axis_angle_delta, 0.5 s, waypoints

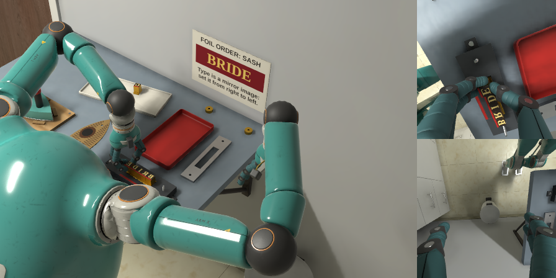R 351 -396 220, 0 0 -100, 0 100 0, 126, tips 0 -75 146, 12 74 147, -12 74 147. L 326 55 49, 4 1 -100, 92 -39 3, 7, tips 0 13 144, 12 -5 143, -12 -16 147. Base. Camera -447 -784 1207, 59 42 -68, 60 -80 3

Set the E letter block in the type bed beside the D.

right position: 0.0 0.0 0.0
left position: 0.4 -0.1 -0.5; rotation: -0.02 1.00 0.00 5.0; gripper: 0.0; thumb: 0.0 -1.0 -0.3; index: 0.0 0.1 0.0; middle: 0.0 1.8 -0.7
base: 0.0 0.0 0.0
